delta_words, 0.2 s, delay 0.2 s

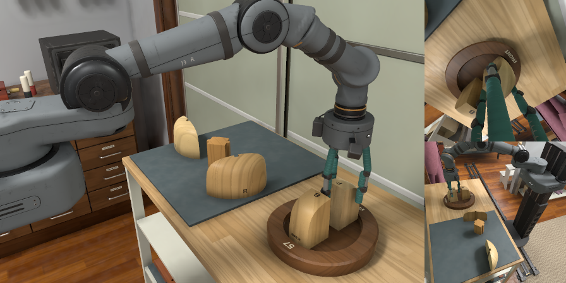R 271 510 733, 0 100 0, 82 0 57, 72. Base. Camera 612, -2 44 90, 100 5 0

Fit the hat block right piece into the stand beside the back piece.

R left 3 up 44 away 3 ccw 1 open 8 B500500500
